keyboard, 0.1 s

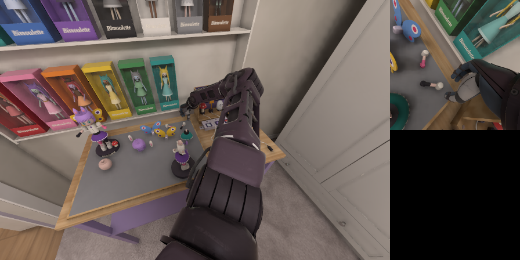R -61 493 610, 0 100 0, -65 0 76, 33, tips 13 16 105, 20 62 105, 6 62 105, -8 34 55, -17 33 50. Base. Head -68 43. Camera 1357, -1 70 71, 100 1 0

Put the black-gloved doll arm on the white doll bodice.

-
